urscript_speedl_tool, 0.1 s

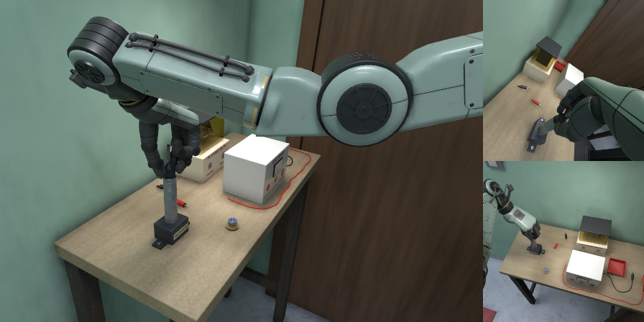R -124 312 577, 0 100 0, 60 0 80, 18, tips 20 37 149, 30 75 149, 8 74 150, -13 48 80. Camera 484, 3 45 89, 100 -6 0

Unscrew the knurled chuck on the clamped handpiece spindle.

speedl(in_tool([0.001, 0.007, 0.006, 0.01, 0.00, -0.71]), a=5)
rq_move(217)
set_thumb([0.000, 0.000, 0.000])
set_index([0.000, 0.000, 0.000])
set_middle([0.000, 0.000, 0.000])
set_ring([0.000, 0.000, 0.000])
